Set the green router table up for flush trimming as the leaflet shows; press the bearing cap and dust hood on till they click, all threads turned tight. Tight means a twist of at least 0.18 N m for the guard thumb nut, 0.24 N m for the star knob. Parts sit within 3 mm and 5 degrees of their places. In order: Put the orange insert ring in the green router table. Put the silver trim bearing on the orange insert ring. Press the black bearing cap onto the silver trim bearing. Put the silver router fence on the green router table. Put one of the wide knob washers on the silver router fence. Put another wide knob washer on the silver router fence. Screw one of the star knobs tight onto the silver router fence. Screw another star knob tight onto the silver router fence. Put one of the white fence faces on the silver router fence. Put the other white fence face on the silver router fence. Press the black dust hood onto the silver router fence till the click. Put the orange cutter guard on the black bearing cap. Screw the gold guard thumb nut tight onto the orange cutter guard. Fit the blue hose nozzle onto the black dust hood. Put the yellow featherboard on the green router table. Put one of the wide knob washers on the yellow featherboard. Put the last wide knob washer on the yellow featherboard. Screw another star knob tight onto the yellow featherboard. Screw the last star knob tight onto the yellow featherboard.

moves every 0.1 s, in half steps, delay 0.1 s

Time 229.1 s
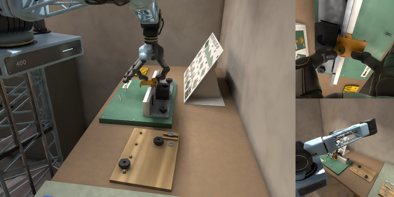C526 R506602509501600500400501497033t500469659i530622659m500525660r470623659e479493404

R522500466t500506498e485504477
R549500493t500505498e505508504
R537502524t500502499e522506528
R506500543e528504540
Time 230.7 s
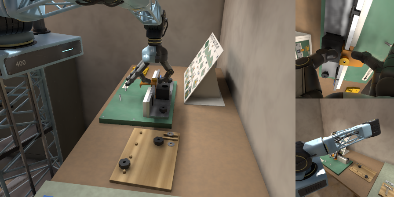C526 R510602502500600500400500498031t500472658i530622659m500526660r470623659e475494399

R499498556t500499500e530504544
R502500556m500495498e528504543
R475500531m500494498e512494521
R449498503e495490496
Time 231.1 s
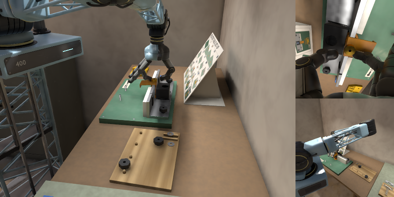C526 R511602512500600500400500497033t500472658i530622659m500528661r470623659e481495407

R463498473m500499500e481492474
R493500455m500501500e474496461
R499502443t500501500e468498455
R496502443t500504499e469498458
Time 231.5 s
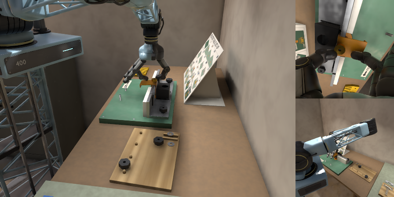C526 R506602509501600500400501497033t500469658i530622659m500525660r470623659e479493404

R522500466t500506499e485504477
R548500495t500505499e505506504
R536502526t500501500e521508525
R507500545e528504537
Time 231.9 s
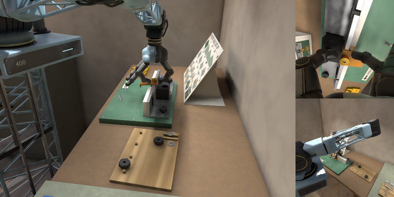C526 R510602502500600500400500498031t500472658i530622659m500526660r470623659e475494399

R500498554e530504544
R501500553m500495499e528504543
R475500531e512498521
R449498505e495492496
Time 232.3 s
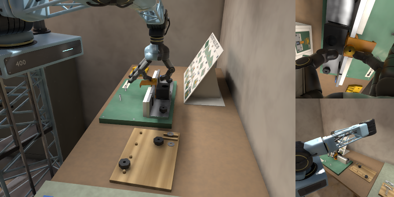C526 R511602512500600500400500497033t500472658i530622659m500528661r470623659e481495407

R463498476m500499500e481492474
R493500455e474494461
R500502441e468496455
R496502443m500501500e468498455
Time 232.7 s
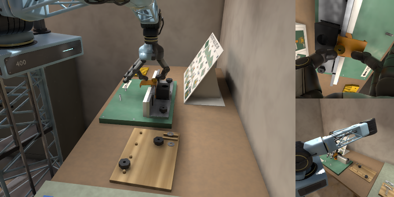C526 R506602510501600500400501497033t500469659i530622659m500526660r470623659e479493404

R522500466t500506498e485504477
R548500495e505506504
R537502524t500502499e522506528
R506500543e528504540
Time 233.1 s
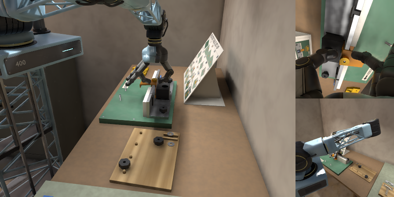C526 R510602502500600500400500498031t500472658i530622659m500526660r470623659e475494399

R500498554t500499500m500498500e530504544
R502500556e528504543
R477500532m500494498e512496521
R449498503m500497499e493490493
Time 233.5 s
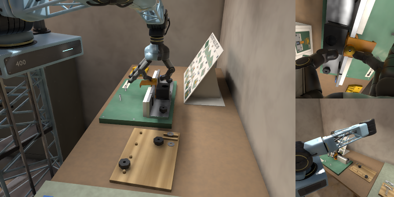C526 R511602512500600500400500497033t500472658i530622659m500528661r470623659e481495407

R463498473e481494472
R493500455m500501500e475500462
R501502444t500501500e468498452
R496502443t500504499
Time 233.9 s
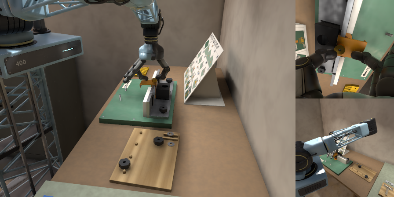C526 R506602509501600500400501497034t500469658i530622659m500525660r470623659e479493404

R520500465
R548500495t500505499
R536502526t500502500e521510525
R507500545t500500501e527510534
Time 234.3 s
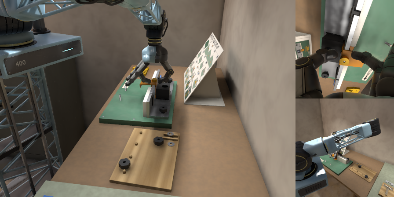C526 R510602502500600500400500498031t500472658i530622659m500526660r470623659e475493399

R500498554t500499500e530506541
R503500554m500495499e528504543
R477502532e514498522
R449500503e495492496
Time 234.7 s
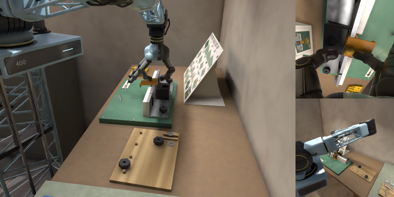C526 R511602512500600500400500497033t500472658i530622659m500528660r470623659e481495407

R461498475m500499500e481492474
R493498455m500501500e474496461
R501500444e468496455
R496500443t500504499e469498458
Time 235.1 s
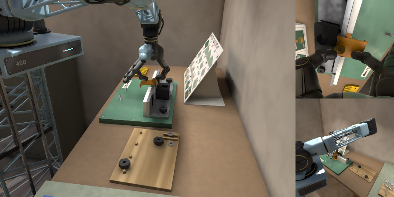C526 R505602510501600500400501497034t500469659i530622659m500525660r470623659e479493404

R520500465e483500476
R550500489t500505498e503508500
R542502500t500502500
Rt500501500
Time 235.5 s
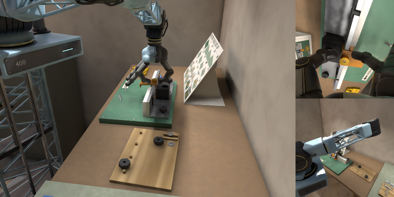C526 R510602502500600500400500497031t500472658i530622659m500526660r470623659e475493399

R501498498t500499500
Rt500499500
R499500504
R492500524
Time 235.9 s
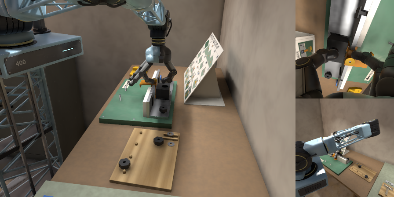C526 R512602502500600500400500498031t500472658i530622659m500526660r470623659e476494399

R493498544
R501498557m500499500e530506544
R503500554m500495499e528508540
R475500531m500493498e512498521
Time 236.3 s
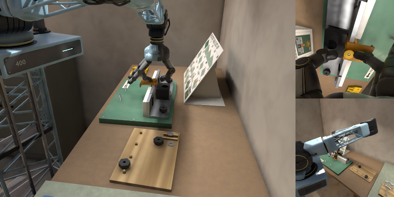C526 R511602509500600500400500497036t500472658i530622659m500531661r470623659e480494405

R450500504m500497499e495492496
R463498476e481494474
R493500455e474496461
R501502444m500501500e468496455
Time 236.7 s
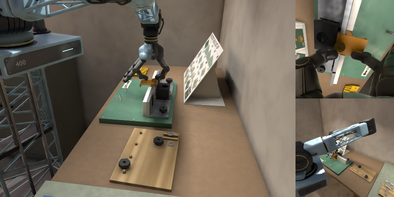C526 R505602512501600500400501497031t500471658i530622659m500525660r470623658e480493406

R498502444t500503500e470498456
R522502466500502500500t500505499e486504478
R548502495e506510505
R536502526t500501499
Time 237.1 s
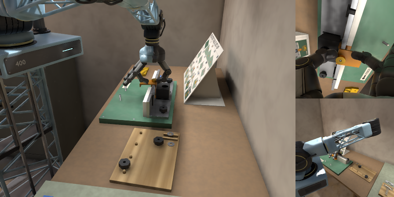C526 R507602502501600500400501498032t500471658i530622659m500526660r470623658e475493398

R507498545
R500496554t500499500
R503500554m500494499e528506540
R477500532m500493499e513504519
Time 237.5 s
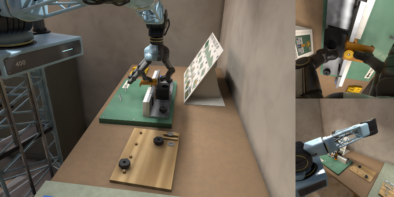C526 R511602509500600500400500498036t500472657i530622659m500531661r470623658e479493405

R450500504
R463498476m500499500
R493500455m500501500
R501500444t500501500e468498452
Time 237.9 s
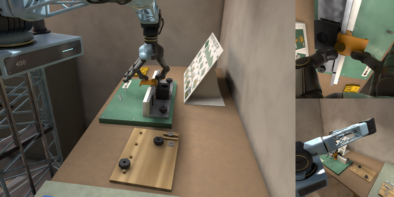C526 R505602511501600500400501498030t500471658i530622659m500525660r470623658e480493406

R494502444e468502452
R505502466t500504499e483504473
R523502495500496500500t500504499
R521500525500482500500t500501500
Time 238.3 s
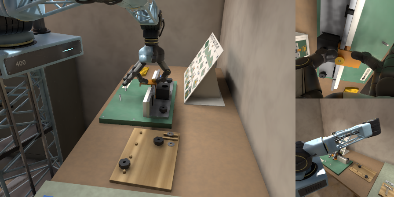C526 R506602502501600500400501498032t500471658i530622659m500526660r470623658e475492398

R506500539500466500500
R501498530500448500500e518512523
R500500510500440500500e506514505
R500500497500460500500e500508497
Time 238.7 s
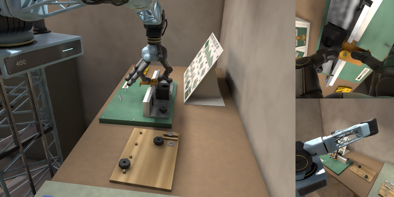C526 R508602508500600500403500474030t500472658i530622659m500526660r470623658e478494403

hold
R499500502500498500500
hold
hold
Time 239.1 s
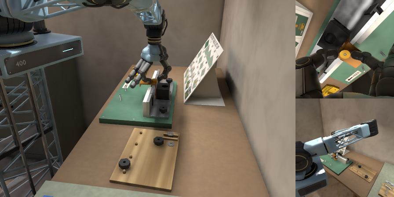C526 R508602508500600500410500457030t500472658i530622659m500526660r470623658e478495403

Rt500502500i500502498m500498500r500502498
Rt500504500m500495500
R500498500t500505500
Rm500495500r500502498
Rt500503500m500500499
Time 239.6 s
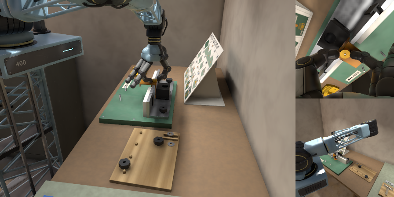C526 R508602508500600500410500457024t500476658i530621660m500523661r470623659e478495403

Rt500503500
Rt500501498m500494497r500502498
Rt500506496i500499500m500484493r500499501
Rt500511493i500496503m500476488r500495504
Rt500512493i500493506m500476487r500492506
Rt500513493i500494504m500476487r500491507
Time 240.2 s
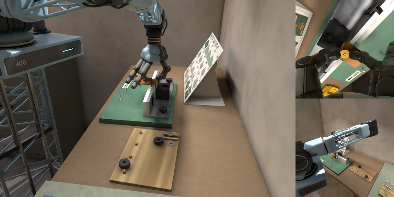C526 R508602508500600500410500457018t500478657i530615665m500520659r470619662e478495403

Ri500496503r500492506
R503500500500504500500i500496503r500492505
R500500500500518500500i500494504
R500498500500532500500i500497502r500496503e500498500
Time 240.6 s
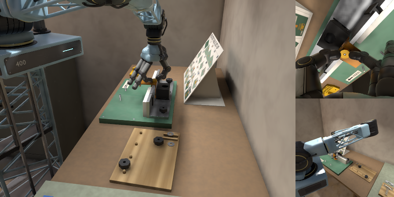C526 R508602508500600500409500460018t500478657i530610669m500520659r470608670e478495402

R500500500500538500500r500494504
R500500500500538500500t500513493i500499500r500494503
R500500500500538500500r500501499e500496503
R500500500500538500500i500498501
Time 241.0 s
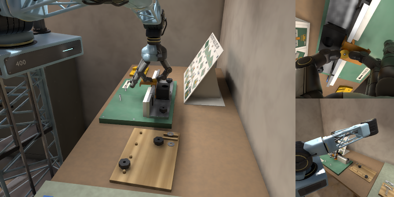C526 R508602508501600500401501486018t500478657i530606671m500519659r470599676e478493403

R500500500500540500500i500495503
R500500500499538502500e502498504
R500500500502538501500
R500500500502538501500
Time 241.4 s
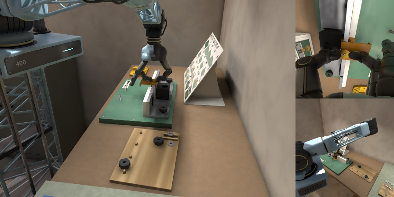C526 R508602508501600500401501514018t500478657i530602674m500519659r470603674e478492404

R500500500500538500500e500494503
R499500502499538502500
R499500502500538500500
R499500502500538500500e500498500
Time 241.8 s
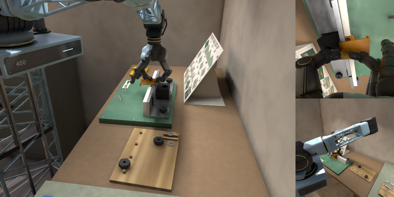C526 R508602508501600500409501542018t500478657i530601674m500519659r470603674e478491404

R500500500502538501500
R500500500502540501500
R500500500500540500500e500494503
R499500502500538500500
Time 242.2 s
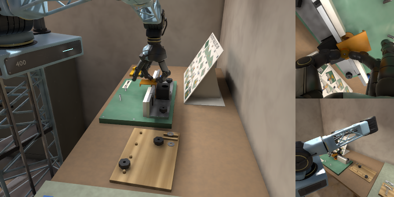C526 R508602508501600500425501566018t500478657i530601674m500519659r470603673e478490404

R499500502502538501500
R499500502500538503500e500496503
R499500502499540502500
R499500502500536500500e502500504
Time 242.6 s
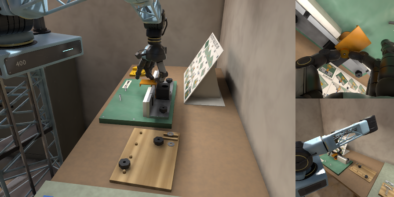C526 R508602508500600499446501584018t500478657i530601674m500519659r470603673e478489405

R499500502502522501500
R499500502502508501500
R500500500500500500500
hold
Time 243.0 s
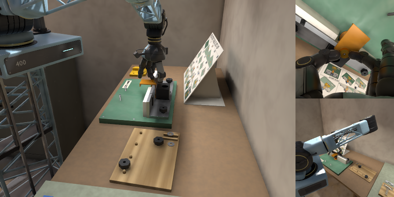C526 R508602508500600499457501590018t500478657i530601674m500519660r470603673e478488406

hold
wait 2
R500500500500504500500
R500500500500508500500
hold
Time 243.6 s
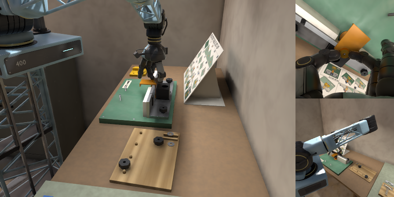C526 R508602508500600499457501590018t500478657i530601674m500519659r470603673e478488406

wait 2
Rt500507497m500488495r500503498
Rt500501500m500499500r500501500
Rt500499500m500500501
Rm500500499
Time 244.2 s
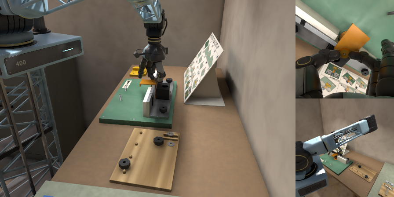C526 R508602508501600499458501591019t500477657i530601674m500520660r470602674e478488406

Rt500499499m500500499
Rt500499500i500502499m500501499
Rt500495500i500504497m500505500r500503498
Rt500490502i500513492m500509500r500512492
Rt500487500i500517488m500512500r500513491
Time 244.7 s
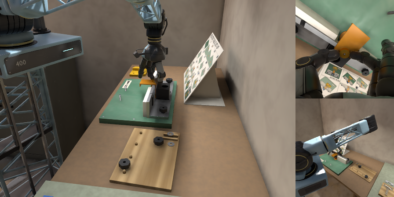C526 R509602508500600499459501591025t500475657i530603673m500523660r470604673e478488406

Rt500488504m500512503r500511492
Rt500493503i500510492m500508503r500507495
Ri500510492
Rr500505496
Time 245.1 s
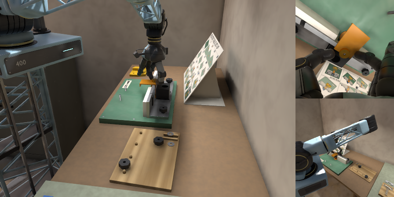C526 R509602508500600499459501591049t500462660i530616664m500535662r470615665e478488406

Ri500504496r500507494
R500498500m500502502
R500494500i500501499m500503502r500504496
R499486504500498500500
